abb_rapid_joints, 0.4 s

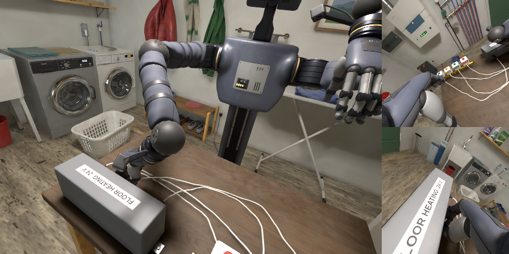R joints 95 14 -121 61 -93 97 -28, 625 -225 53, 9 -3 -100, -27 -96 0, 6, tips 15 38 123, 23 60 126, 5 58 125, -10 43 56, -22 42 51. L joints 111 55 -73 122 84 -98 66, 454 196 342, 0 0 -100, -100 0 0, 96, tips 15 12 123, 21 -106 124, 4 -106 125, -13 -107 122, -28 -104 102. Torso joints 658. Base. Camera 910 25 459, -83 -26 -50, -36 93 11
T_ROB_R: MoveAbsJ [95.3,14.3,-121.1,61.0,-93.2,96.8,-27.8], vmax, fine, tool0;
T_ROB_R: g_MoveTo 6.1;
T_ROB_R: Set_thumb [14.6,38.0,123.5];
T_ROB_R: Set_index [22.6,60.4,125.9];
T_ROB_R: Set_middle [5.1,57.8,124.9];
T_ROB_R: Set_ring [-10.4,42.8,55.7];
T_ROB_R: Set_little [-22.0,41.6,50.5];
T_ROB_L: MoveAbsJ [110.5,54.8,-72.9,122.4,84.0,-97.9,65.7], vmax, fine, tool0;
T_ROB_L: g_MoveTo 96.0;
T_ROB_L: Set_thumb [15.1,12.0,123.1];
T_ROB_L: Set_index [21.1,-105.6,124.2];
T_ROB_L: Set_middle [4.0,-106.2,125.3];
T_ROB_L: Set_ring [-12.5,-106.9,121.5];
T_ROB_L: Set_little [-28.1,-104.4,102.2];
Set_torso [658.3];
Set_base [0.0,0.0,0.0];

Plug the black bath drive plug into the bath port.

T_ROB_R: MoveAbsJ [94.1,12.4,-120.9,55.5,-92.8,97.4,-29.9], vmax, fine, tool0;
T_ROB_R: g_MoveTo 0.0;
T_ROB_R: Set_thumb [19.4,68.3,108.6];
T_ROB_R: Set_index [20.2,41.4,118.4];
T_ROB_R: Set_middle [5.1,41.7,116.9];
T_ROB_R: Set_ring [-10.2,42.4,55.9];
T_ROB_R: Set_little [-21.5,41.4,50.7];
T_ROB_L: MoveAbsJ [110.2,54.7,-73.1,121.8,83.7,-97.6,65.3], vmax, fine, tool0;
